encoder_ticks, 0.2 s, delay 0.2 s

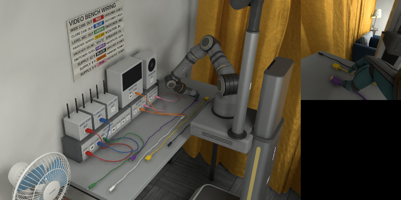R joints 45 58 40 108 108 -89 47, 336 -202 54, 7 -64 -76, -99 -10 -1, 15, tips 13 20 104, 13 59 105, 5 37 63. Torso joints 589. Base. Camera -453 1535 1174, 46 -72 -52, -84 -54 0
2559,2713,2497,3280,3282,1031,2586,15,13,20,104,13,59,105,5,37,63,589,0,0,2048

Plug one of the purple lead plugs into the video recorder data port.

2559,2775,2455,3198,3265,1046,2567,16,13,19,104,13,59,105,5,37,62,589,0,0,2048
